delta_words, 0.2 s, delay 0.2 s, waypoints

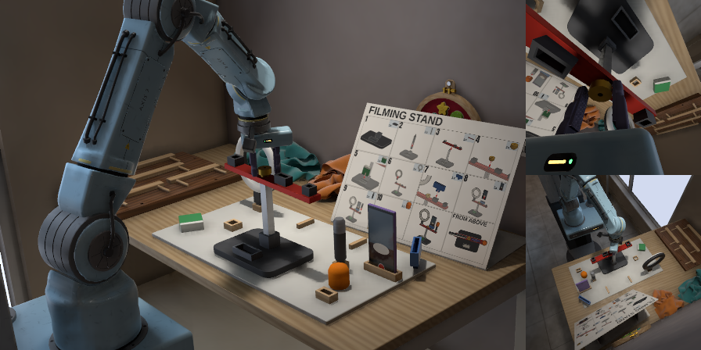R -48 534 1537, 0 100 0, -99 0 -12, 37. Base. Camera 738, -2 33 94, 100 7 0

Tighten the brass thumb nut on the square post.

R right 2 near 2 ccw 7 B500500500
